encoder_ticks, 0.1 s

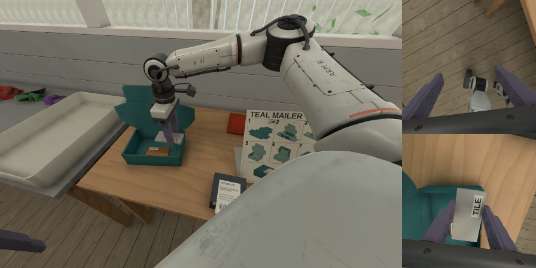R joints 108 33 -113 90 -74 78 8, 503 -176 963, -1 0 -100, -70 72 0, 52. L joints 112 67 -109 128 -82 86 -99, 350 270 972, 0 0 -100, 37 -93 0, 100. Torso joints 376. Base. Head -36 45. Camera 136 -48 1348, 57 -41 -71, -59 -81 0
3280,2429,768,3073,1203,2940,2135,52,3327,2807,808,3507,1113,3026,927,100,376,0,0,2048,1640,2559

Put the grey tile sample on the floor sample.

3223,2335,782,2920,1199,2932,2039,42,3327,2808,808,3507,1113,3026,926,100,376,0,0,2048,1640,2559
